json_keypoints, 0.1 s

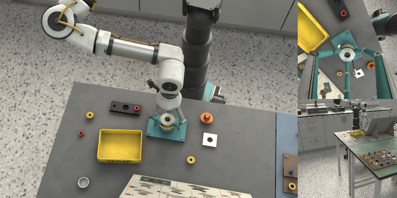R 372 -6 866, 0 0 -100, -63 77 0, 46, tips 0 -30 199, 26 15 199, -25 14 199. Base. Camera 941 133 2065, -46 -17 -87, -33 94 -1
{"arm": {"points": [372.2, -6.7, 985.8, 393.2, -32.0, 865.7, 351.4, 19.2, 865.8], "thumb": [0.0, -29.7, 198.5], "index": [25.6, 15.3, 198.8], "middle": [-25.1, 14.3, 198.9]}, "base": [0.0, 0.0, 0.000]}

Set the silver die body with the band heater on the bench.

{"arm": {"points": [372.1, -5.8, 992.0, 388.7, -25.5, 872.0, 356.2, 14.4, 872.0], "thumb": [0.0, -6.7, 192.0], "index": [-3.4, -2.2, 188.3], "middle": [4.4, -2.2, 188.4]}, "base": [0.1, -0.1, 0.000]}
